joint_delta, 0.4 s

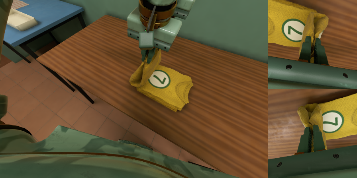R joints 132 2 -115 60 -81 100 34, 588 -5 206, -4 8 -100, -26 -96 -7, 7. L joints 128 19 -91 110 142 -111 112, 436 33 206, 12 3 -99, 25 97 6, 8. Torso joints 209. Base. Head 14 60. Camera 190 16 424, 48 12 -87, 24 -97 0

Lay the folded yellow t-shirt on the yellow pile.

R492576512602496433551499 L499437477481480511528496 B500500500 E499500
